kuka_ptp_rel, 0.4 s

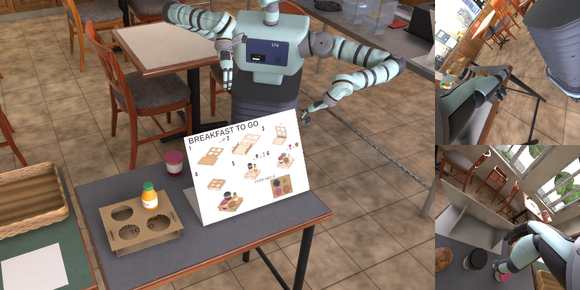R joints 127 58 -86 94 -112 82 -152, 577 -80 1112, 0 0 -100, 97 26 0, 45, tips 13 10 104, 18 68 106, 3 68 105. L joints 46 86 -34 124 126 -75 -16, 406 245 883, -1 10 -99, -14 99 10, 0, tips 54 -81 67, 19 -56 81, 4 -58 86. Torso joints 174. Base. Camera 1903 204 1853, -78 -19 -60, -24 97 1

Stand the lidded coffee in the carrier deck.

R: PTP_REL {A1 0.08, A2 -0.07, A3 -0.01, A4 0.03, A5 -0.04, A6 0.07, A7 0.07}
R: GRIP(45.3)
L: PTP_REL {A1 -0.17, A2 0.14, A3 0.11, A4 0.04, A5 0.07, A6 0.12, A7 -0.18}
SET_base({forward 13.3, left -132.0, turn_left 11.44})
